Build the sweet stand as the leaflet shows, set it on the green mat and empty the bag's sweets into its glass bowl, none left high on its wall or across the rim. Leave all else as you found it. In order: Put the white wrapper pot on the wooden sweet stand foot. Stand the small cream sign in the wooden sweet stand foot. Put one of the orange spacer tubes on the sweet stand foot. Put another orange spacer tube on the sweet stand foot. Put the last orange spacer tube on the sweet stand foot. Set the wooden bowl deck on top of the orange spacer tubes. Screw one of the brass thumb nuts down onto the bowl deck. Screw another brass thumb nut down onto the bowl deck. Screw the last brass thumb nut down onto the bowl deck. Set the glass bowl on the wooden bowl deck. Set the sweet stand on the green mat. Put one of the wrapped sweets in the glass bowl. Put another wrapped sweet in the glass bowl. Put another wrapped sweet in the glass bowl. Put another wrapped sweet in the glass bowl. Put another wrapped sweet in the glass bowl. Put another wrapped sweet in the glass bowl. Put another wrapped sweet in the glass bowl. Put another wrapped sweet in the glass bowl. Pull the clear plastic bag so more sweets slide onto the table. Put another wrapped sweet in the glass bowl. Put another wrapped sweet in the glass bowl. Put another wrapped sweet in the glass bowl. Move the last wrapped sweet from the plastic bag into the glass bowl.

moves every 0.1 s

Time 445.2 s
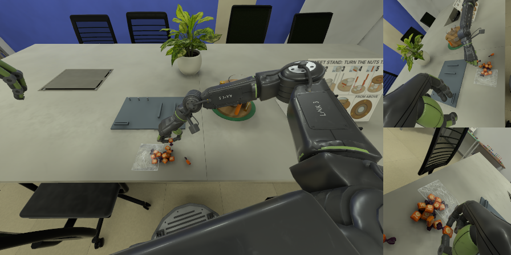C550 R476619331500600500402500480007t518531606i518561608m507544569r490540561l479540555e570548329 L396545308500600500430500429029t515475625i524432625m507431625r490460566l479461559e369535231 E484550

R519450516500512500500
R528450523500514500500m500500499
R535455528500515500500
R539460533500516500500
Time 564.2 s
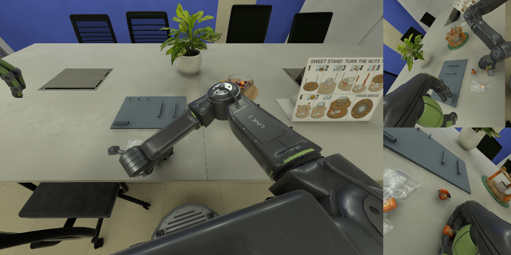C550 R466630316500600501528499596008t517530606i518563607m506544574r490540566l478539560e523562327 L396544309500600500430500429029t515475625i524432625m507431625r490460566l479461559e369534232 E484550

Rt500501499i500498499m500500498r500500498l501500498
Rm500500497r500500497
Rt500503499i500497500m500500497l501500497
Rm500500497r500500497
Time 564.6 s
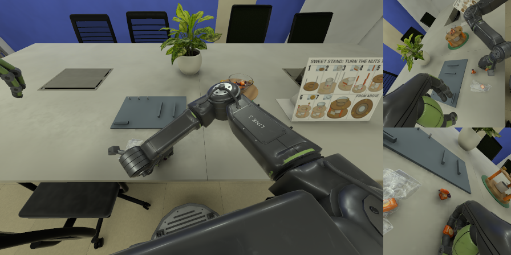C550 R466630316500600501528499596007t517531606i518562607m506544572r490540564l479539558e523562327 L396544309500600500430500429029t515475625i524432625m507431625r490460566l479461559e369534232 E484550

Rm500500497r500500497l500500497
Rm500500497r500500497
Rt501502499i501497499m500500497r500501498
Rm500500497r500501498l500501498
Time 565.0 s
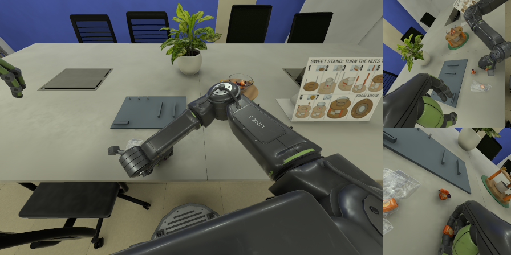C550 R466630316500600501528499596007t518531606i518562607m506544568r490540560l479539555e523562327 L396544309500600500430500429029t515475625i524432625m507431625r490460566l479461559e369534232 E484550

R501499498
R501490499
R501480499e499482501
R501472500e499470502
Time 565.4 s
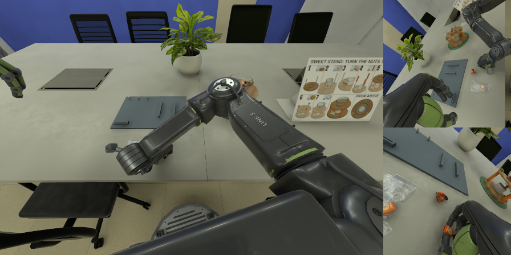C550 R467625315500600501528499596006t518532606i518562607m506544566r490541559l479540554e523559327 L396544309500600500430500429029t515475625i524432625m507431625r490460566l479461559e369534231 E484550

R503466502e502461501
R508456507i500497499m500500501e508446499
R515447514500501500500e520443499
R525445523e536455501
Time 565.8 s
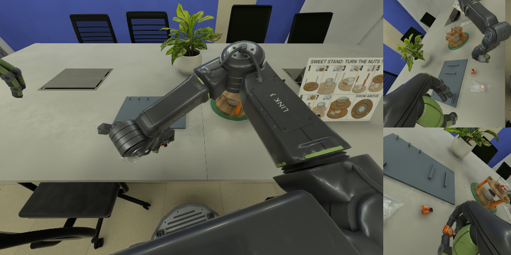C550 R470608319500600501528499596006t518532606i518562607m506544567r490541559l479540554e527538327 L396544309500600500430500429029t515475625i524432625m507431625r490460566l479461559e369534232 E484550

R533449530499501500500e548468502
R539455536499502500500e553466497
R542462539e554469493
R544468541e556480492
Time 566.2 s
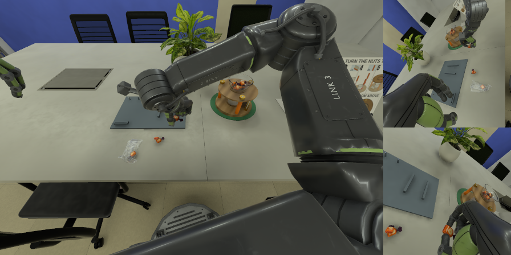C550 R485589333500600500530500595006t518532606i518562607m506544567r490541559l479540554e550524326 L396544309500600500430500429029t515475625i524432625m507431625r490460566l479461559e369534231 E484550

R546473543501502499500e555494493
R548478545e552502492
R549482545500502500500e549505490
R550485546e545506488
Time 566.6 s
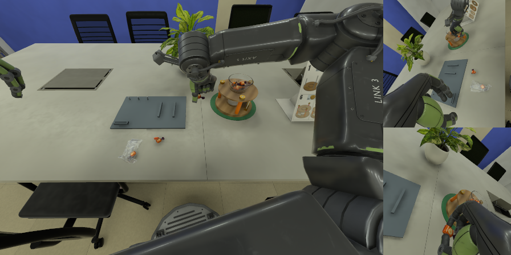C550 R505579352500600500532500595006t518532606i518562607m506544567r490541559l479540554e573523322 L396544309500600500430500429029t515475625i524432625m507431625r490460566l479461559e369534231 E484550

R550488546501501500500t499501500l500500501e538508488
R550492547501502500500
R550496546
R551499547501501499500
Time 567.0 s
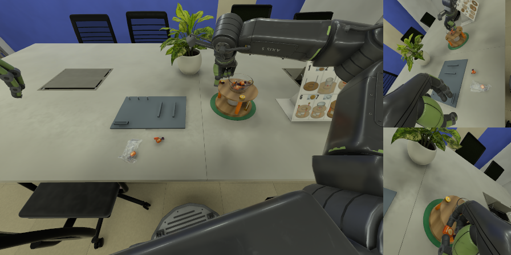C550 R528575375500600499534501594007t517531607i518562607m506544567r490541559l478540554e588528318 L396544308500600500430500429029t515475625i524432625m507431625r490460566l479461559e369534231 E484550

R551502547501501499500
R550507546501502500500
R548512544
R543517539501501500500
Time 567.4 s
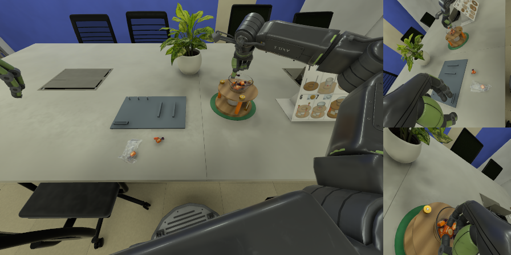C550 R549579395500600499536501593007t517531607i518562607m506544567r490541559l478540554e593534316 L396544308500600500430500429029t515475625i524432625m507431625r490460566l479461559e368534231 E484550

R535521532
R522523521
R511521510
R503512503
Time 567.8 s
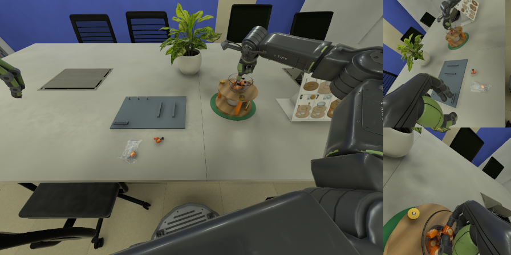C550 R558588403500600499536501593007t517531607i518562607m506544567r490541559l478540554e594539317 L396544308500600500430500429029t515475625i524432625m507431625r490460566l479461559e368534231 E484550

R500503500501501500500
hold
hold
hold
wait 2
